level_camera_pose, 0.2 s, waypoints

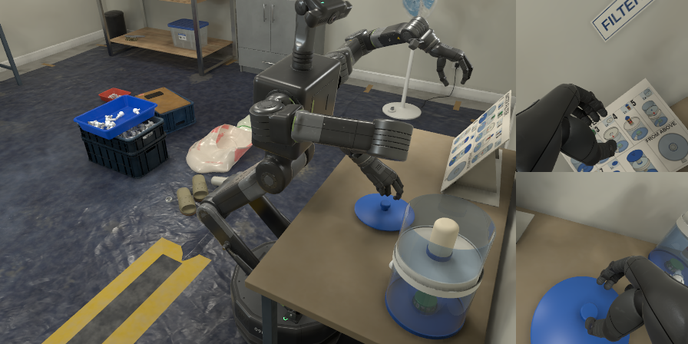R 407 839 1101, 28 95 17, 67 -6 -74, 52, tips 15 13 124, 24 80 125, 6 81 126, -10 40 66, -22 39 59. L 658 564 1350, 29 94 -19, -80 35 49, 38, tips 15 -21 124, 21 -73 125, 4 -74 125, -12 -73 122, -28 -76 109. Base. Camera 940, -2 56 83, 100 3 0
R602710525528595517567494426052t500500500i500500500m500500500r500500500l500500500 L665641587529594481420535549038t500500500i500500500m500500500r500500500l500500500 B500500500

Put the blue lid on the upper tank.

R602711526528594517568494427052 L664641587529594481420535549037i500501500
